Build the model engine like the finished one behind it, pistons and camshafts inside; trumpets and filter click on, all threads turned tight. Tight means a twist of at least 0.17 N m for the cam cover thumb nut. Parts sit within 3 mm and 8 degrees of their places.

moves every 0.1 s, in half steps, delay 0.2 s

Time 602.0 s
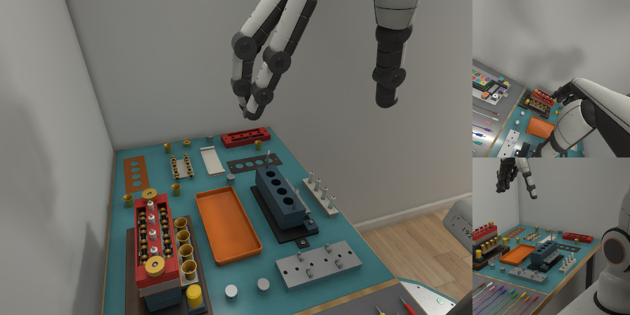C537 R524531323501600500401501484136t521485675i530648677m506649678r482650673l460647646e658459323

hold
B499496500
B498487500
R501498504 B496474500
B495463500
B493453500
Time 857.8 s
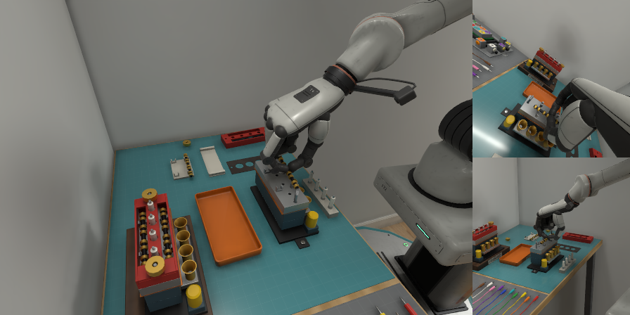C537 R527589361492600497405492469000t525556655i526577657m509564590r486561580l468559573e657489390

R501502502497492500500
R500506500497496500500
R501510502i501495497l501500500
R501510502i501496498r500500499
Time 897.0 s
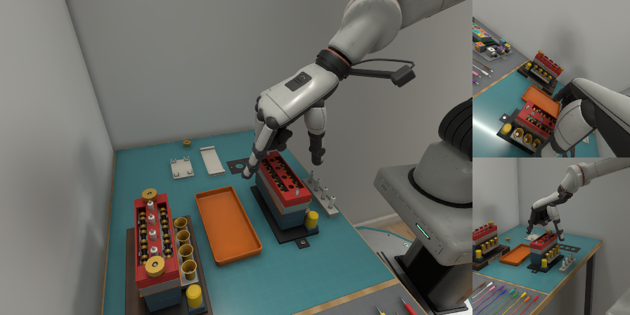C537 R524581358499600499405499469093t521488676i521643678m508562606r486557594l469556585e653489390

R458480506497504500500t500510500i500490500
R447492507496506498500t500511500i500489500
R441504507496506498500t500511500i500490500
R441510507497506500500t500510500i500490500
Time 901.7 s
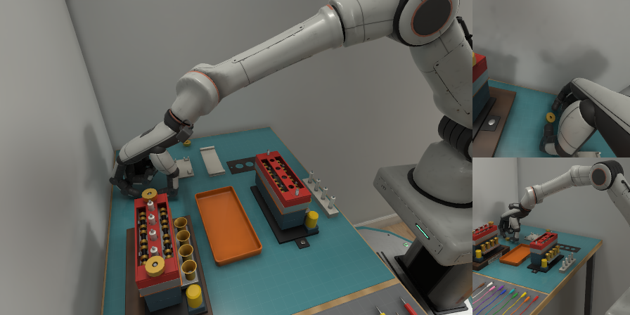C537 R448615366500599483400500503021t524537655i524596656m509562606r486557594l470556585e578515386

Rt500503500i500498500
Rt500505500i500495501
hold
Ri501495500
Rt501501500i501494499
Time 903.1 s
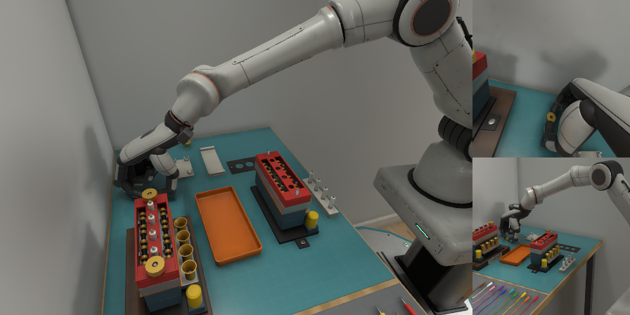C537 R448616366500599483400500503009t524543654i525585656m509562602r486557591l470556582e579515386

Ri501493498m500500496r500500496
Rm500500496r500501496l500501497
Rm500500496r500501496l500501497
R503494500m500500496r499501496l500501497
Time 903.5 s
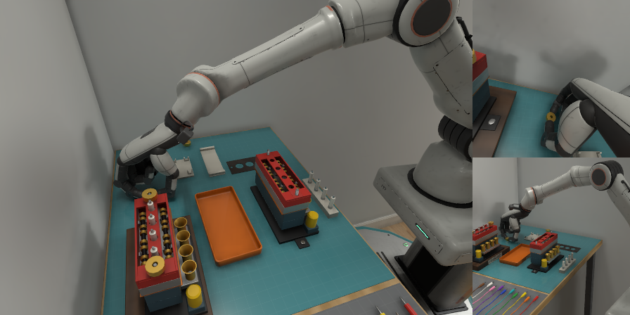C537 R448616366500599483400500503008t525544654i526585657m509562597r486557586l470557578e579515386

R512474498m500500496r499501496l500501497
R526454494
R553438485m500502498r500502498l500501498
R580438478
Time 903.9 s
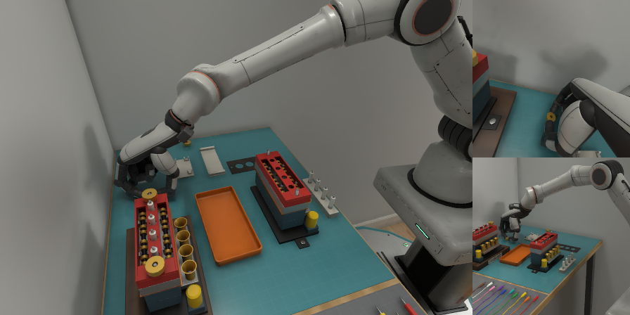C537 R450612365500598483400500503008t525544654i526585657m509562591r486558581l469559574e582512386

R593440475
R599444473m500501499r499502499
R601446472
R605448471
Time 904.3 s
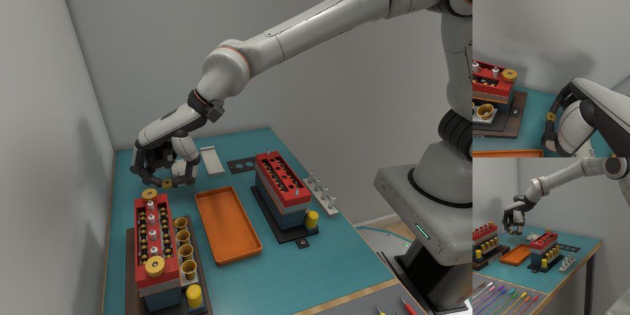C537 R467599360498598483400499504009t525544654i526585657m509564590r486560580l469560572e601499385

R608452471
R607456469
R607458469
R611460471
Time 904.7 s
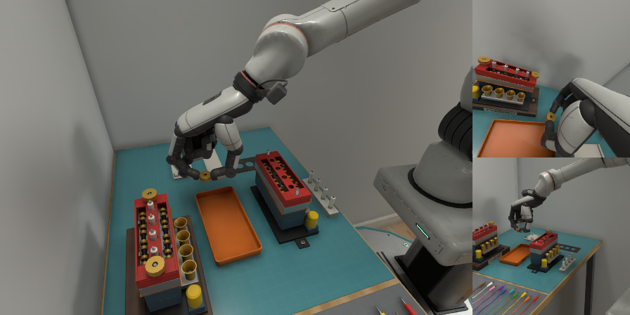C537 R490588354498598483400498504009t525544654i526585657m509564589r485561579l469560572e623490385

R607468472
R602476473
R591486475
R576498479
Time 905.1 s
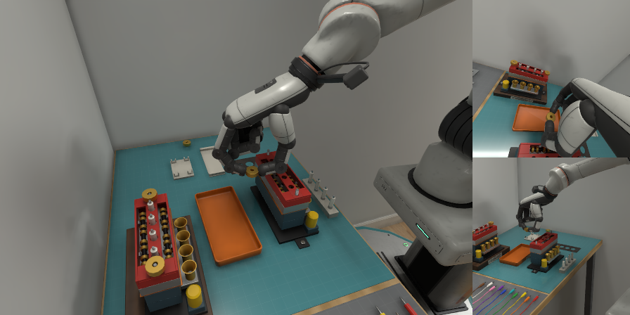C537 R513580347498599483400498504009t525544654i526585657m509564589r485561579l469560572e646488390

R554514484
R534524491
R516518495
hold
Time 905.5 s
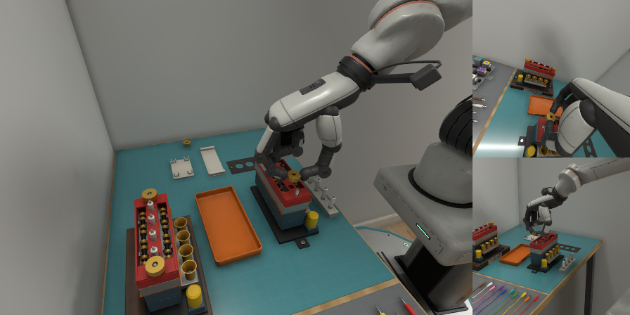C537 R527581343498599483400499504009t525544654i526585657m509564589r485561579l469560572e654489393

hold
R500500503499500498500
hold
hold
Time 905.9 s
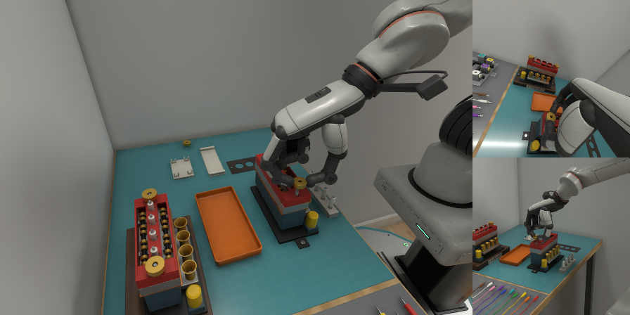C537 R529583343499599483400500503009t525544654i526585657m509564589r485561579l469560572e654489393

R500498500
hold
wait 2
R500502503
R500506503
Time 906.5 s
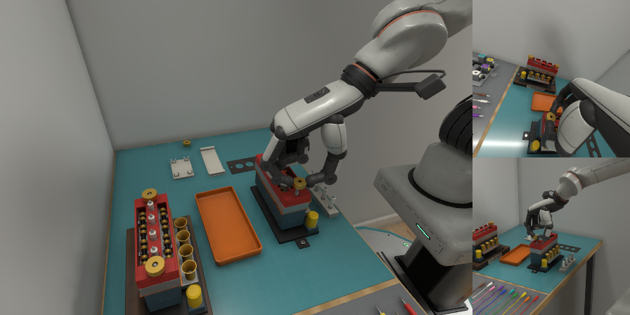C537 R529583343500598483400500503009t525544654i526585657m509564589r485561579l469560572e654489393

R501510502
R501510502
R501510502
R500510500t501507498i501492496
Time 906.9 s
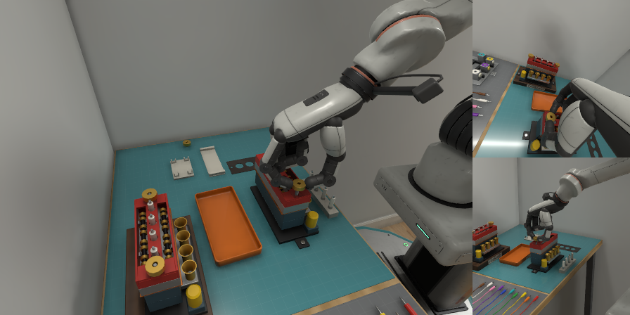C537 R529585343500598483400500503009t525544654i526585657m509564589r485561579l469560572e654489393

R501512502
hold
hold
hold
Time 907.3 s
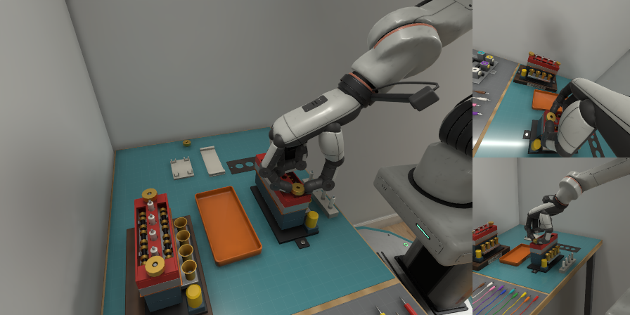C537 R528587343500598483400500503009t525544654i525585656m509564589r485561579l469560572e653489392

Rt500504499i501495498
Rt500501500i500499500
Rt500499500i500501500
Rt500498500i500501500
Rt500498499i500502499
R500500500t500497500i500502500
Rt500496500i499507500m500498505r500499502l500499502
Rt500498501m500499508r500497509l501497507
Rm500500508r500499507l501498505
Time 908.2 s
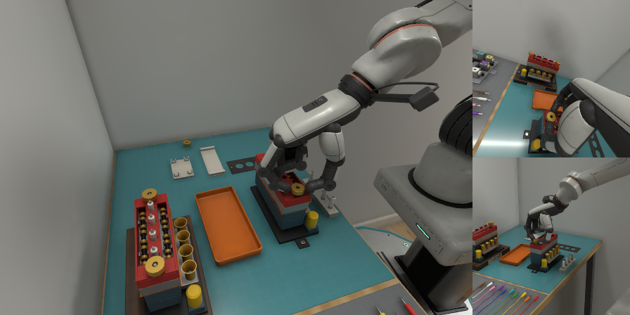C537 R529587343500598483400500503015t525541654i525589657m509564589r485561579l469560572e653489392

Rm500500509r500499504l501498508
Rm500499507r500500503
Rm500499506l501498504
R501498504503500500500r500500503l501500502
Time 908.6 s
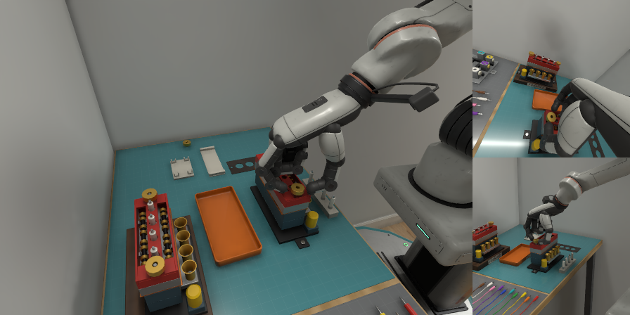C537 R529587343500598483400500503018t525539655i524594657m509563601r486558587l469556581e653489392

R502498512513500500500t499500500r500500503l501500502
R503498516520500499500r500500503
R502500519524500498500r500499502
R493500516520500499500r500499502
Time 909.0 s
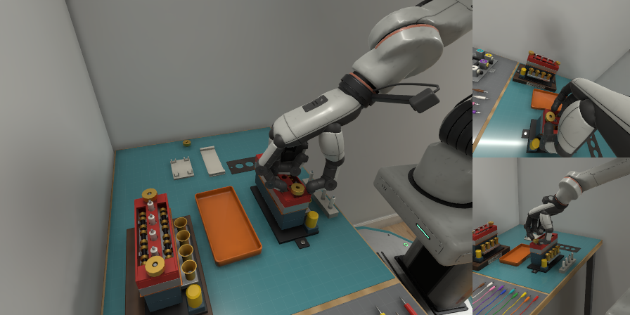C537 R529587345500599489400500503018t524539655i524595657m509562605r486558591l470555584e652489393

R474498509
R471500496
R492500478
R505498462
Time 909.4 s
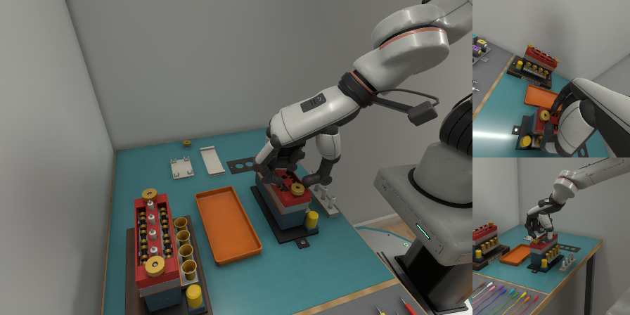C537 R525587348501600500400501503018t524539655i524595657m509562605r486557594l470555585e647488391

R496498454t505503500
R504498461t506506499
R539498478t505509498
R557498503t502506498
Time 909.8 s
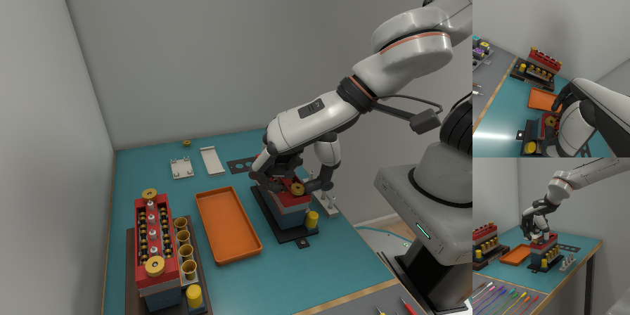C537 R525587340500600500400500503024t523533656i524595657m509562605r486557594l470555585e645488390

R527498527t500500499
R503500539t499498500
R507502546i500496499
R498500538
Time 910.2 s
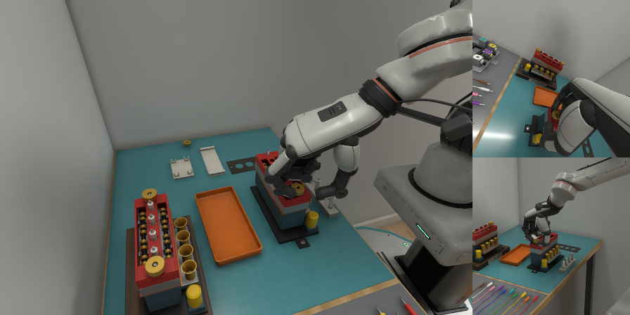C537 R532587342500600500400500503018t526541654i524598658m509562605r486557594l470555585e651489393

R460500520t499500500i500494498
R443500500i500498499
R472500479
R499498464i500501500
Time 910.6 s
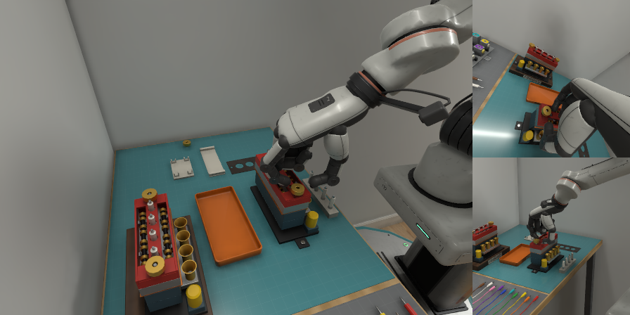C537 R527587348501600499400501503017t524539654i524593656m509562605r486557594l470555585e648488391

R495498455t504503500
R504498461t506506499
R540498480t505509498
R557498503
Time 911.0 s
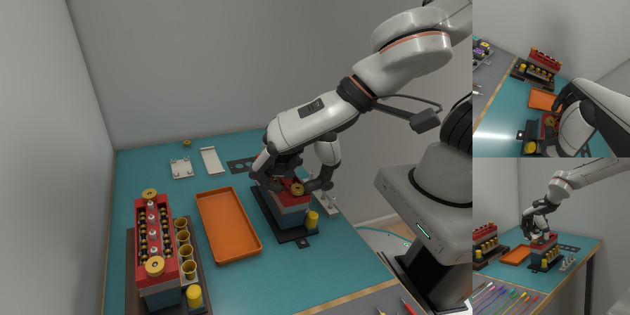C537 R525587340500600500400500503023t523533656i524594656m509562605r486557594l470555585e645488390

R529498526500500500500t499500500
R500500538
R507502546i500496499
R499500540t499499500
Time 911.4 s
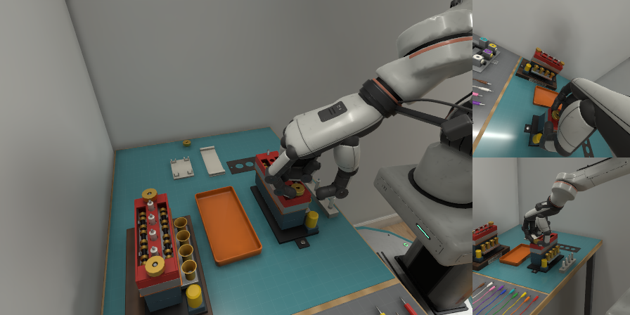C537 R532587341500600500400500503018t525541654i524598657m509562605r486557594l470555585e651489393

R459500523i500494499
R443500500
R474500477i499500500
R501498463i500501500
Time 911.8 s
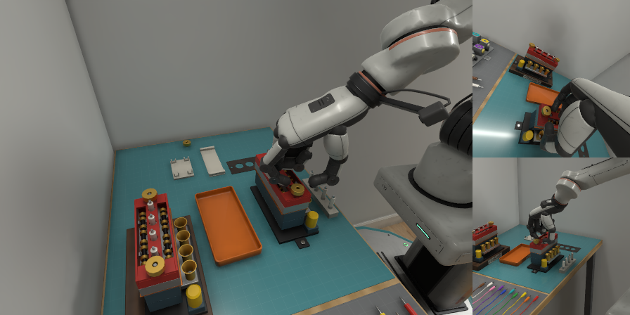C537 R527587348501600500400501503017t524540654i524593656m509562605r486557594l470555585e647488391

R496496457t505503500
R502498462t506506500
R539498478t505509499
R557498503t502506499
